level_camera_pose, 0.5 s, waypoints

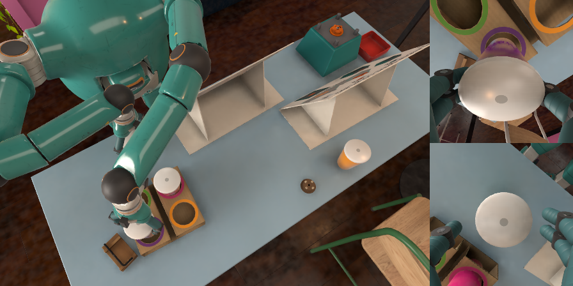R -272 812 405, -17 98 6, 32 0 95, 95, tips 0 -57 145, 12 56 147, -12 55 147. L -205 795 134, -5 98 -17, 95 0 -31, 64, tips 0 42 145, 12 -40 142, -12 -39 140. Base. Camera 1706, -1 90 43, 100 1 0
R432703351483598506532500595095t500500500i500500500m500500500 L449699283495598483595500469064t500500500i500500500m500500500 B500500500

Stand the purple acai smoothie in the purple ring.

R432715352483598506531500595095 L449711283495599484595499469049t500481497i500518496m500517496
